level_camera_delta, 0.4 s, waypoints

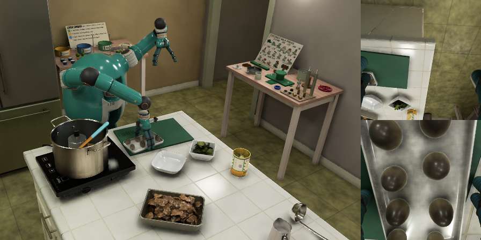R -141 1085 1644, 0 100 0, 61 0 -80, 126, tips 0 -74 145, 12 72 146, -12 73 147. L -53 809 2147, 17 95 -25, 83 0 55, 126, tips 0 75 145, 12 -74 146, -12 -74 146. Base. Camera 1115, 3 50 87, 100 -6 0

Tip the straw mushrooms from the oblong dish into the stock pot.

R500500500500500500484t500509500i500488500m500488500 L500500500t500500500i500500500m500499500 B500500500
